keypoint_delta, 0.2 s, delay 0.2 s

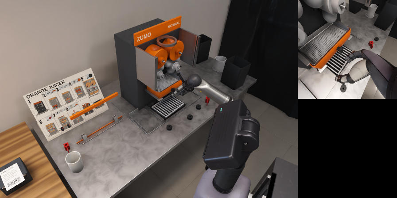R 153 837 958, -68 73 7, 55 45 70, 54, tips 12 6 105, 20 72 105, 6 73 105, -8 34 55. Base. Camera 1775, 0 68 74, 100 0 0

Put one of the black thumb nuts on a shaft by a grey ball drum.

R449541475578563459560529494t500499500i500500500m500500500r500500499 B500500500
